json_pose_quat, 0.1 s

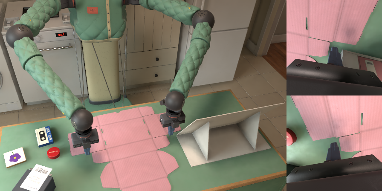R 1006 -149 35, 0 0 -100, -12 99 0, 0. L 957 259 34, 0 0 -100, -12 99 0, 0. Base. Camera 1851 -88 1092, -74 17 -66, 20 98 3
{"right": {"position": [1.006, -0.149, 0.035], "rotation": [0.001, 0.059, -0.998, 0.001], "gripper": 0.000}, "left": {"position": [0.957, 0.259, 0.034], "rotation": [0.000, 0.059, -0.998, -0.002], "gripper": 0.000}, "base": [0.000, 0.000, 0.000]}

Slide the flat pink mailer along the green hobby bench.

{"right": {"position": [1.006, -0.149, 0.018], "rotation": [-0.001, 0.060, -0.998, 0.001]}, "left": {"position": [0.956, 0.259, 0.018], "rotation": [-0.002, 0.059, -0.998, -0.001]}}
